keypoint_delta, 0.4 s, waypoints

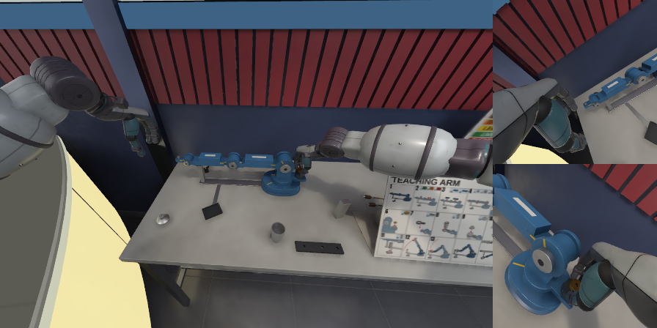R 261 517 598, 1 100 3, -21 -3 98, 26, tips 22 35 153, 30 81 155, 5 80 154. L -349 309 492, 1 100 0, -5 0 -100, 59, tips 22 -18 153, 30 -97 155, 6 -97 155. Base. Head 3 39. Camera 1482, 0 63 78, 100 0 0

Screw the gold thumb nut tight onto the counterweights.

R501499501489499519508500483t501511498i499492498m501496499 L500499498501500506501499497t500501500i501500500m500501500 B500500500
